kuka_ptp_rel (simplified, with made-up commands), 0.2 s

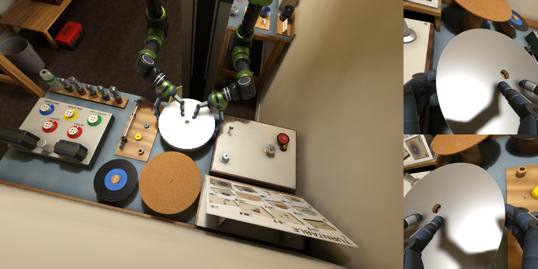R joints -8 -20 128 58 -71 72, 451 -46 116, 64 33 -70, 22 -94 -24, 97, tips 0 -54 145, 12 59 146, -12 60 146. L joints 8 -21 128 65 -83 64, 450 113 116, 65 -32 -69, -21 -95 25, 97, tips 0 54 145, 12 -60 146, -12 -60 146. Torso joints 612. Base. Camera 862 110 889, -41 0 -91, -19 98 9

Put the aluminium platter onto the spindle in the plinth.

R: PTP_REL {A1 0.45, A2 0.51, A3 1.90, A4 -0.42, A5 -1.60, A6 1.94}
R: GRIP(80.1)
R: SET_index({index_x 0.0, index_y -3.3, index_z -0.6})
R: SET_middle({middle_x 0.0, middle_y -2.3, middle_z -0.6})
L: PTP_REL {A1 0.59, A2 0.57, A3 1.93, A4 0.01, A5 -1.54, A6 2.05}
L: GRIP(79.1)
L: SET_index({index_x 0.0, index_y 1.8, index_z -0.7})
L: SET_middle({middle_x 0.0, middle_y 1.7, middle_z -0.8})
